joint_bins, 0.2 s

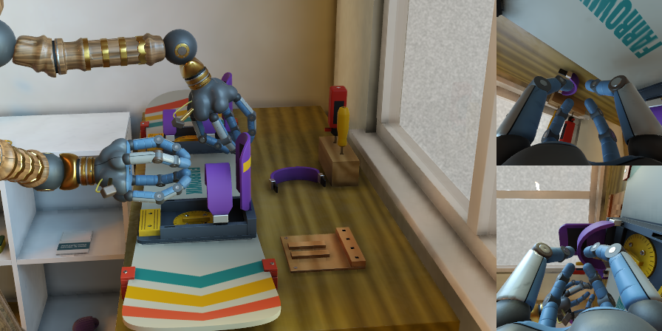R joints -89 -9 12 71 -93 -78 -16, 454 56 177, 100 -1 -1, 0 70 -71, 32, tips 0 -26 179, 26 0 179, 0 26 179, -26 0 179. L joints 2 -9 6 100 0 -63 -17, 591 324 131, 46 8 -88, -88 18 -45, 40, tips 0 30 179, 30 0 179, 0 -30 178, -29 0 179. Torso joints 615. Base. Camera 458 -1315 743, 9 92 -38, 99 -10 -1

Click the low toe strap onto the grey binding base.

129 124 127 137 135 132 123 42 128 128 128 128 128 128 128 128 128 128 128 128 129 130 128 126 127 127 134 46 128 126 128 126 128 128 128 130 128 131 128 128 128 128 128 128
